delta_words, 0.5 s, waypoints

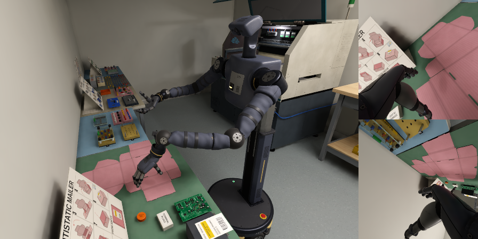R -275 461 1182, -63 -52 -57, -17 81 -55, 96, tips 15 -12 123, 21 106 124, 4 106 125, -13 107 122, -28 104 102. L -175 666 722, 8 100 3, 92 -8 37, 96, tips 15 12 123, 21 -106 124, 4 -106 125, -13 -107 122, -28 -104 102. Base. Camera 1613, -2 45 89, 100 5 0

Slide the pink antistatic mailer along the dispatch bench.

R left 20 down 50 near 10 tipnear 45 cw 8 tipright 36t500500500 L near 1 B500500500
